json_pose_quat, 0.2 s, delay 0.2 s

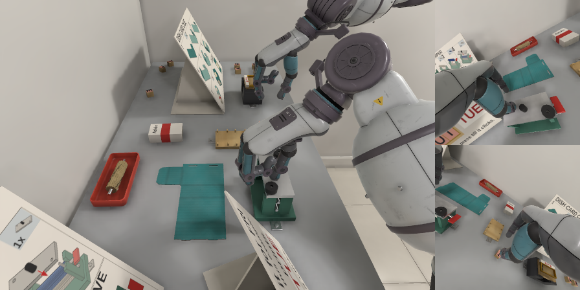R 747 -79 146, 0 0 -100, 93 36 0, 19, tips 21 30 153, 23 85 155, 8 54 93. L 698 214 112, 0 -1 -100, -83 -55 0, 18, tips 25 -31 153, 23 -85 155, 9 -54 93. Camera 651 580 482, 28 -73 -63, -93 -36 -1
{"right": {"position": [0.747, -0.079, 0.146], "rotation": [0.001, 0.567, 0.824, -0.001], "gripper": 0.019, "thumb": [0.021, 0.030, 0.153], "index": [0.023, 0.085, 0.155], "middle": [0.008, 0.054, 0.093]}, "left": {"position": [0.698, 0.214, 0.112], "rotation": [0.005, 0.882, -0.472, 0.005], "gripper": 0.018, "thumb": [0.025, -0.031, 0.153], "index": [0.023, -0.085, 0.155], "middle": [0.009, -0.054, 0.093]}}

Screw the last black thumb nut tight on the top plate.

{"right": {"position": [0.747, -0.078, 0.145], "thumb": [0.021, 0.031, 0.153], "middle": [0.009, 0.054, 0.092]}, "left": {"position": [0.683, 0.218, 0.112], "rotation": [0.001, 0.930, -0.367, 0.003], "gripper": 0.019, "thumb": [0.021, -0.030, 0.153], "index": [0.022, -0.085, 0.154]}}
